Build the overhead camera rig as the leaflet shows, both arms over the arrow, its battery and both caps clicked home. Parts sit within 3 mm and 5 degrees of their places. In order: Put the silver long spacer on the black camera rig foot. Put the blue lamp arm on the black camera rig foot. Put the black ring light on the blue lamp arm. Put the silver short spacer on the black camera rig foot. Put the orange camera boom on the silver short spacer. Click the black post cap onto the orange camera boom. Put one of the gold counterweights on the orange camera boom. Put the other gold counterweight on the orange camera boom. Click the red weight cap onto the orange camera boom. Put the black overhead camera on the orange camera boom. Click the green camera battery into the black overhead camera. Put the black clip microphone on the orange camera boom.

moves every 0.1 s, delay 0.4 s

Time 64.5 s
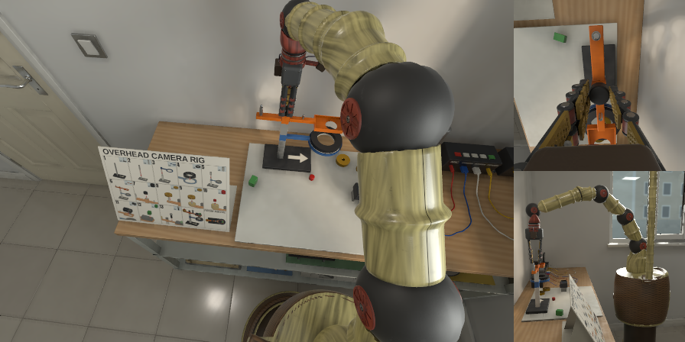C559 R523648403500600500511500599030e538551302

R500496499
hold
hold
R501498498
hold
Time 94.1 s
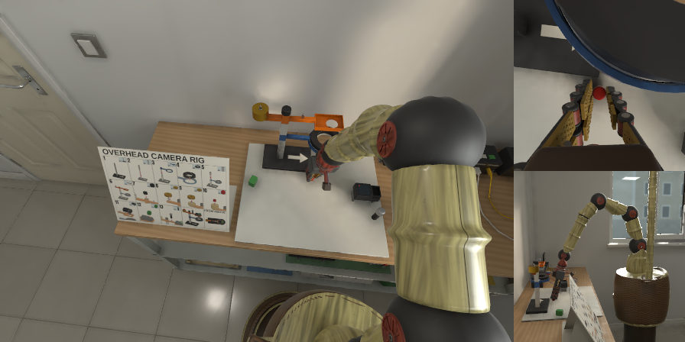C559 R555715377498596527600500506021e553561299

R498468498500499500500
R494459497500498500500
R484452494500496500500
R473448491499494500500
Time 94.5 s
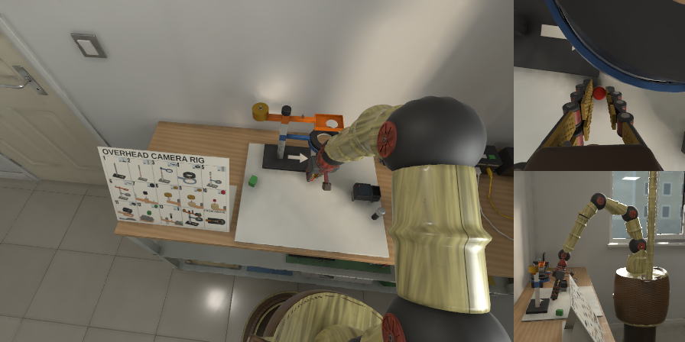C559 R555713376498596527600500506020e552558297

R464446489499492499500
R461446488499491500500
R460446490500491500500
R460446492499490500500
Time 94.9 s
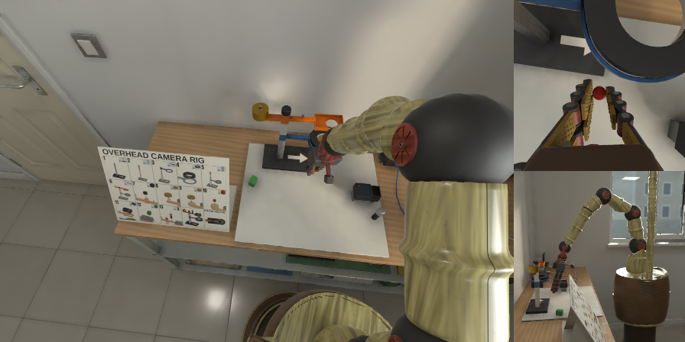C559 R550696375497596528599500510020e549547285

R460447498499490500500
R461447506499489501500
R462449517499489501500
R465452528499489500500
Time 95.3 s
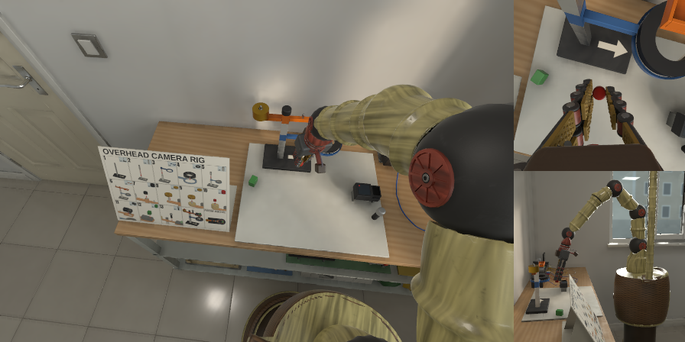C559 R533673371496596527597498523020e544538271

R469458538500489500500
R474463544500490501500
R479470544501491501500
R483477541501492500500
